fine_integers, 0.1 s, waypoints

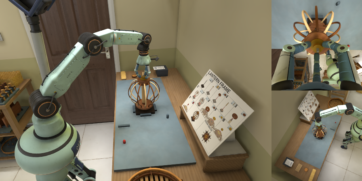R 525 330 301, -2 -1 -100, -48 -88 1, 37, tips 0 -27 146, 23 13 146, -23 13 147. Base. Camera 408 -765 851, 4 85 -52, 100 -8 -5
52498,32955,30121,30311,-7815,-204,3698,0,-2650,14630,2261,1315,14642,-2332,1323,14683,0,0,0

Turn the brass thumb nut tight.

52299,32971,30121,30703,5815,-100,3704,0,-2647,14635,2329,1229,14648,-2376,1361,14683,4,-1,2
